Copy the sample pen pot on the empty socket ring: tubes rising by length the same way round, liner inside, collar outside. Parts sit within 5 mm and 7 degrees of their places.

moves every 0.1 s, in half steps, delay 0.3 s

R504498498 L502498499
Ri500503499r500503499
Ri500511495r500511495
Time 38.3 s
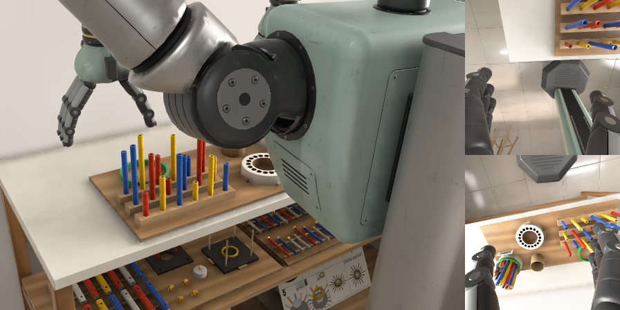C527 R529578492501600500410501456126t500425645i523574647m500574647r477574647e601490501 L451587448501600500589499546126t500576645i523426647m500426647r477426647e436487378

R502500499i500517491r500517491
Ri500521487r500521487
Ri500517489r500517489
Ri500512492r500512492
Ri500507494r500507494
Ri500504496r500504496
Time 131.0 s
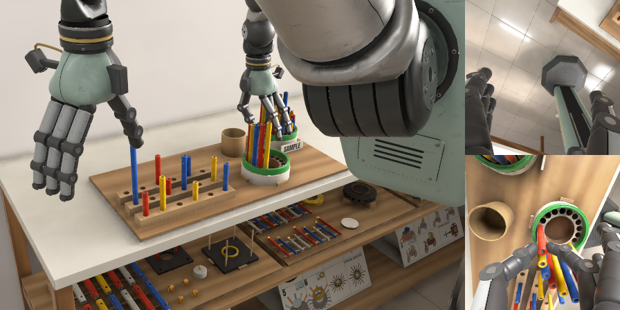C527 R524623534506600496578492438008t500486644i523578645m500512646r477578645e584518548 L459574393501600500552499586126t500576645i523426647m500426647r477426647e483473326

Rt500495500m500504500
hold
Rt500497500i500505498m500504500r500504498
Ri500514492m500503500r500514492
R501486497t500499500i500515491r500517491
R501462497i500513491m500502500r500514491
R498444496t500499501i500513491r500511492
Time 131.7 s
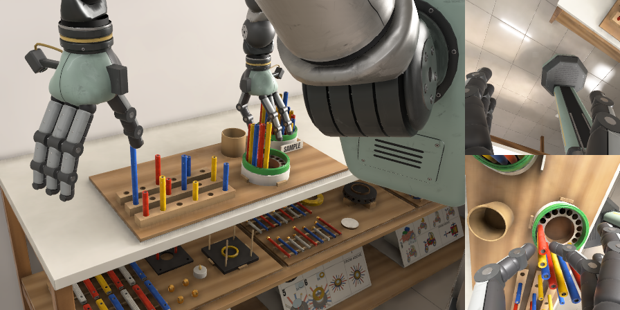C527 R524623534506600496578492438018t500481644i523580644m500517646r477580644e584518548 L459574393501600500552499586126t500576645i523426647m500426647r477426647e483473326

R495440493
R490448487i500507495r500509493
R482460482500502500500
R472472475i500502498
R464482465500502500500e455478486
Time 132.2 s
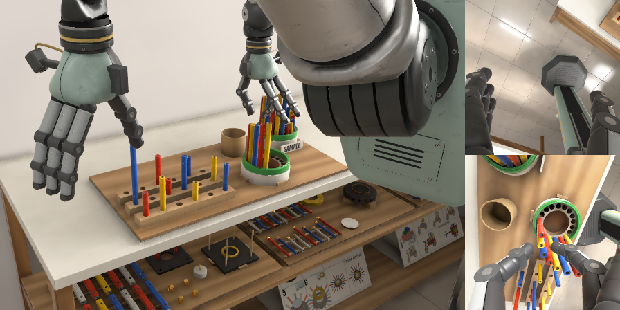C527 R523612533506600496578493438021t500480645i523601631m500519646r477596635e586514547 L459574393500600500552499586126t500576645i523426647m500426647r477426647e483473326

R450492451500504500500r500502498e437486483
R437500439500504500500e419494477
R426506431500504500500
R423506428500504500500
R424508429500504500500
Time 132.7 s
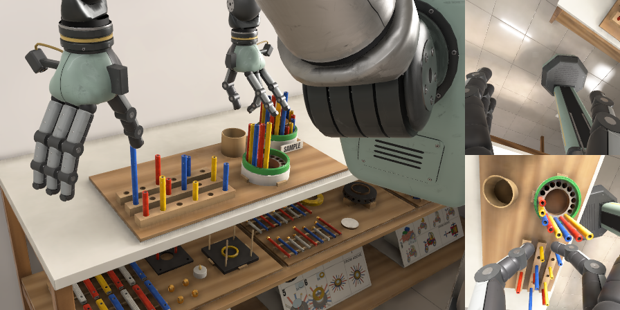C527 R513607523506600496576493436021t500480645i523603629m500519646r477602630e577509544 L459574393500600500552499586126t500576645i523426647m500426647r477426647e484473326

R426506431498504501500
R436510438499504503500
R447516448501504502500e437510461
R460524460e447512465
R471532471498502501500
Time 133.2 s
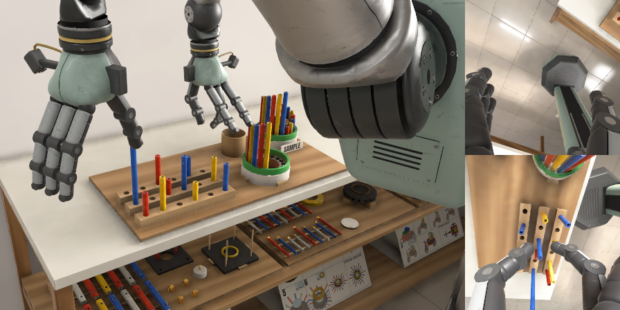C527 R491609505507600496574492433021t500480645i523603629m500519646r477601631e552510534 L459574393500600500552499586126t500576645i523426647m500426647r477426647e484473325

R481542480
R489550489
R496552495501500502500
R500542500
R503522501
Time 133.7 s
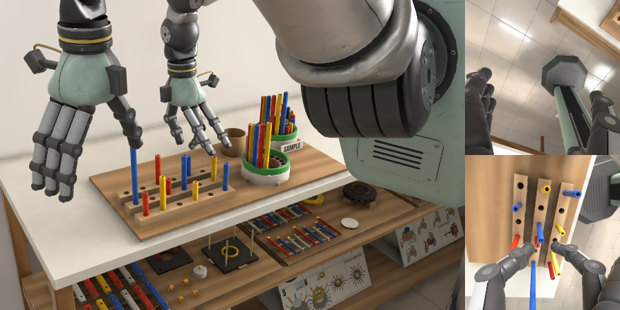C527 R482618496507600496572492431021t500480645i523603629m500519646r477601631e539515527 L459574393501600500552499586126t500576645i523426647m500426647r477426647e484473325

R504508498
hold
hold
R503498501
hold
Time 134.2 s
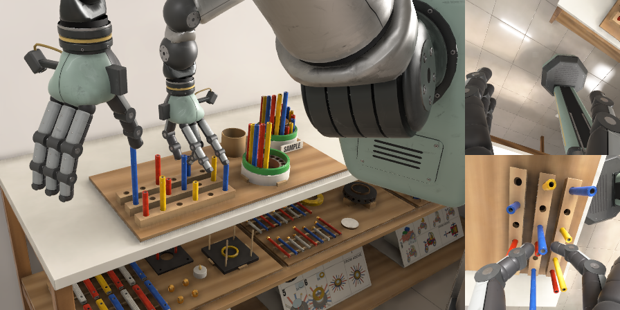C527 R481626496506600496572493431021t500480645i523603629m500519646r477601631e537520526 L459574393501600500552499586126t500576645i523426647m500426647r477426647e484473325

hold
R503498503
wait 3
Rt500504500m500497501r500502498
Rt500506500m500496501
R502498499m500495500
Rt500506500m500494500r500502498
Rt500503499i500499501m500495498
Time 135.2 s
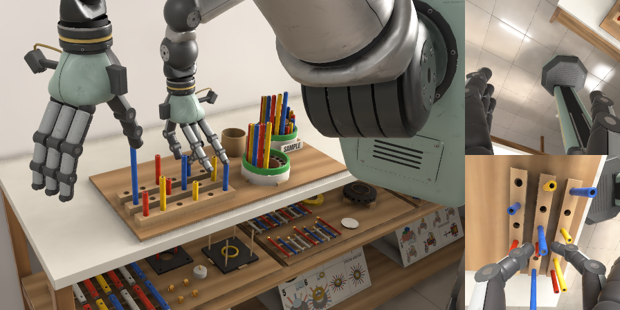C527 R481626496506600496572493431020t500480645i523603629m500519646r477601631e537520526 L459574393501600500552499586126t500576645i523426647m500426647r477426647e484473325

Rt500506498i500496503m500490497r500500499
R504500498t500509496i500494505m500485494r500497503
Rt500510496i500494505m500485494r500494505
R504486500t500511496i500494505r500494505
R505462502t500510496i500494505r500494505
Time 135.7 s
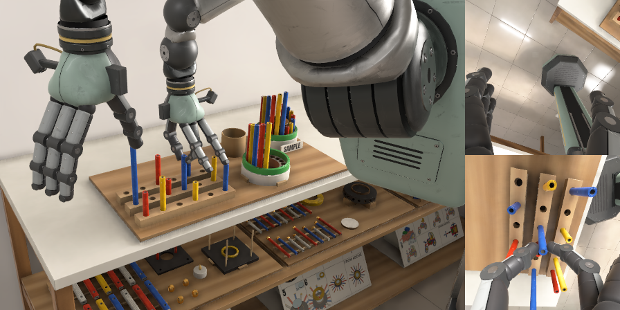C527 R481626496506600496572493431008t500486645i523602630m500513646r477600632e537520526 L459574393501600500552499586126t500576645i523426647m500426647r477426647e484473325

R512438508t500509496i500493505r500495504
R522418517500502500500i500493504m500487495
R535414529500504500500t500508497i500494504m500488495r500498501e544446519
R549418541500504500500i500493504e559444523
R562432551499504498500i500493504m500488495r500498501e568444524
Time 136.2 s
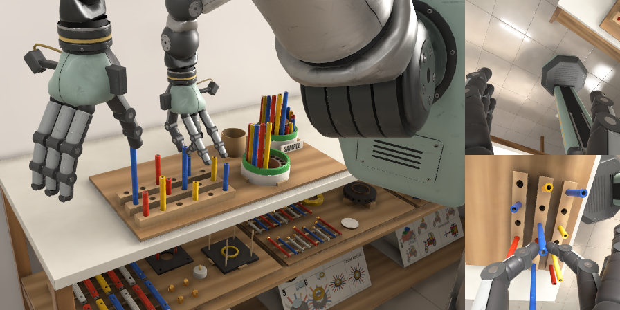C527 R482619496506600496572493431006t500487645i523593637m500511646r477591639e539516527 L459574393501600500552499586126t500576645i523426647m500426647r477426647e484473325

R571446558499506498500t500507497i500495503m500489495r500496502e575454526
R574454561500506500500i500496502r500495503
R576460564500506500500i500497501r500495503
R575462562501506497500e581486523
R575462562501506497500e580472511
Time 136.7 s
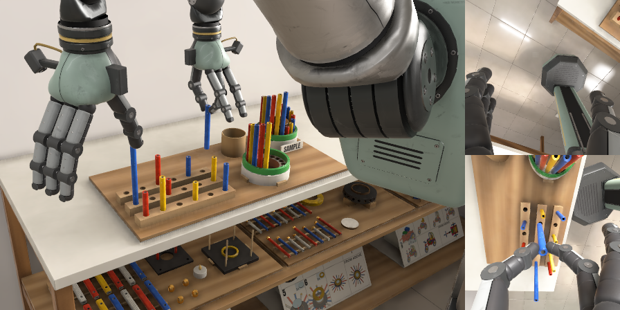C527 R495599508505600496569493428006t500487645i523583643m500512646r477588641e557502534 L459574393501600501552499586126t500576645i523426647m500426647r477426647e484473325

R571466558499506498500t500508497i500498501m500488495e577478508
R566476551500506500500e569496511
R557492544502506499500
R543504537
R533516528501502497500
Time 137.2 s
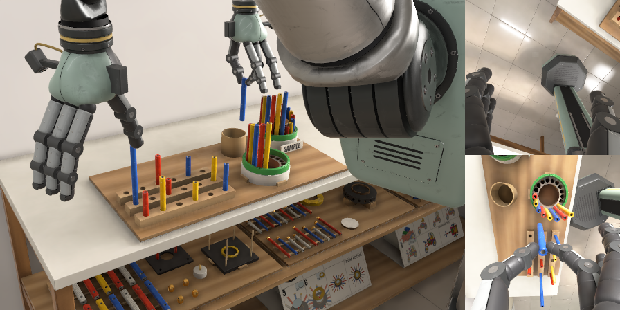C527 R516589524505600495565493424006t500487645i523579644m500512646r477583643e582496540 L459574393501600500552499586126t500576645i523426647m500426647r477426647e484473325

R526528522
R521546515500502500500
R515566511
R511576506
R505574502
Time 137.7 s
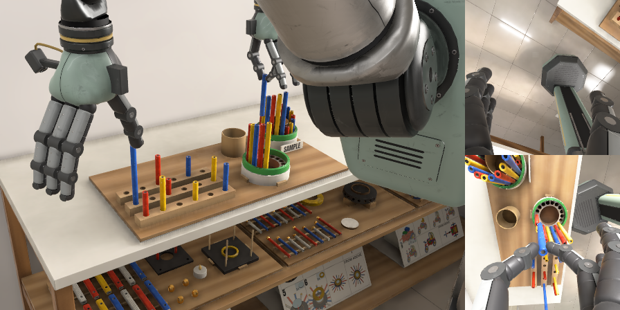C527 R527591534506600495563492422006t500487645i523578645m500512646r477583643e593501543 L459574393501600500551499586126t500576645i523426647m500426647r477426647e483473326

R502560499
R501544497
R500524496
R501508497
hold
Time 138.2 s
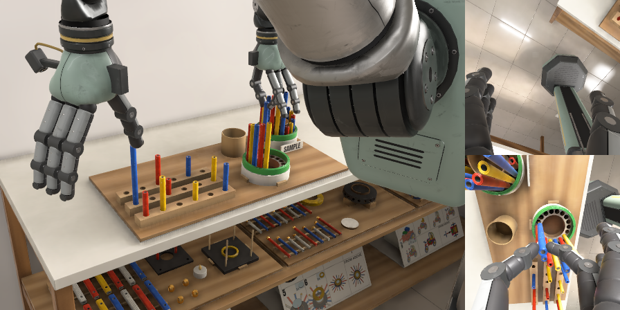C527 R529611536506600495562492422006t500487645i523578645m500512646r477583643e592511547 L459574393500600500552499586126t500576645i523426647m500426647r477426647e484473326

hold
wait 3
R500498496
hold
hold
hold
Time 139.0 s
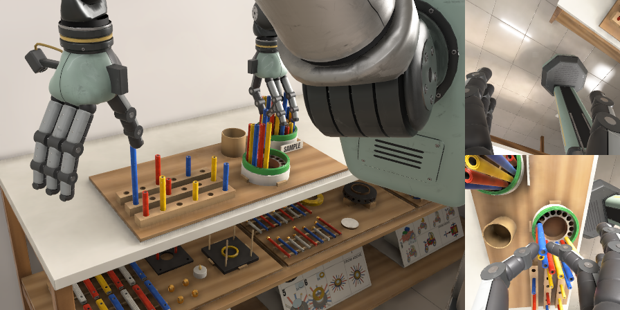C527 R529613536505600495562493422006t500487645i523578645m500512646r477583643e592511547 L459574393501600500552499586126t500576645i523426647m500426647r477426647e484473326

R498504496
R494510496
R495516498
R499522498
R502520499e495520504
R502516499e498524505
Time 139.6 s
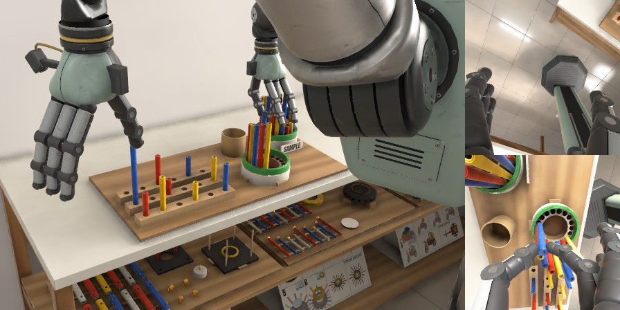C527 R528615535505600495562493422006t500487645i523578645m500512646r477583643e590512547 L459574393500600500552499586126t500576645i523426647m500426647r477426647e484473326

R502516499
R502518499
R502524499
R501524497e493520503
R501514497
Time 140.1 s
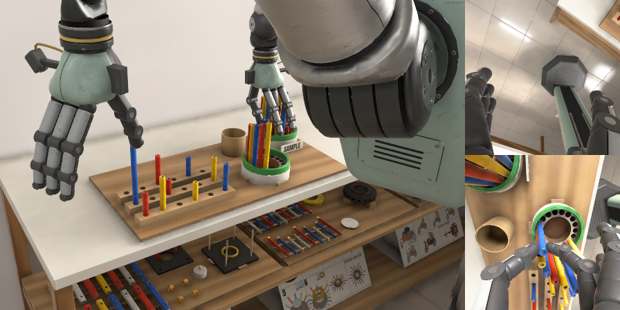C527 R528620535505600495562493422006t500487645i523578645m500512646r477583643e589516548 L459574393500600500552499586126t500576645i523426647m500426647r477426647e484473325

R502504499
hold
hold
Rt500504499m500494498
Rt500501500m500499500
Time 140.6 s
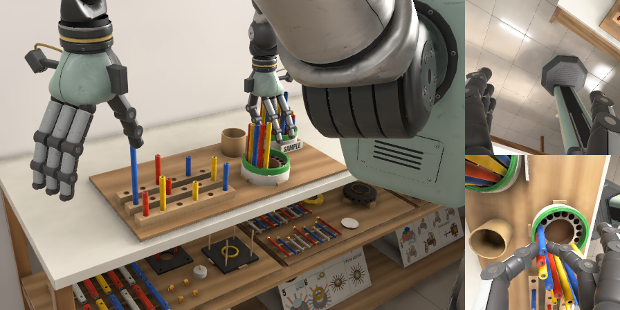C527 R528625535505600495562493422006t500487645i523578645m500512646r477583643e588519548 L459574393501600500552499586126t500576645i523426647m500426647r477426647e484473325

Rt500499500m500501500
hold
Rt500498500m500501500
hold
Rt500494500i500502499m500505500r500501499
Ri500513493m500505500r500510493
Ri500516490r500515490
Ri500517489
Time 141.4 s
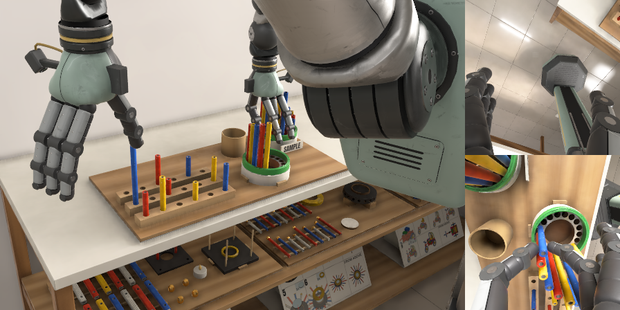C527 R528625535505600495562493422011t500485645i523578645m500514647r477583643e588519548 L459574393501600500552499586126t500576645i523426647m500426647r477426647e484473325

Ri500513491r500511492
Rt500499500r500507494
R502486499i500506495
R501462497
R497440493
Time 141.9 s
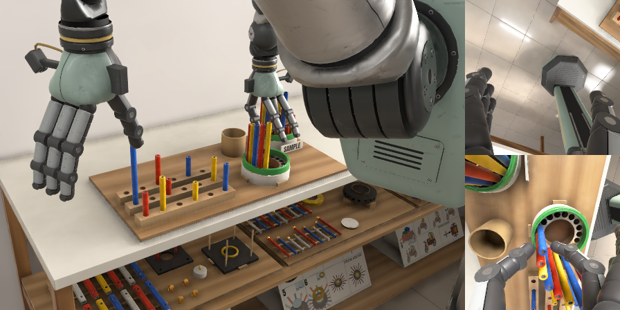C527 R528625535505600495562493422020t500480645i523596634m500519647r477597634e588519548 L459574393500600500552499586126t500576645i523426647m500426647r477426647e484473325

R492426486500496500500r500501499
R485430478500488500500
R477442470500482500500
R466458458499474498500
R452474446499466498500e430468481
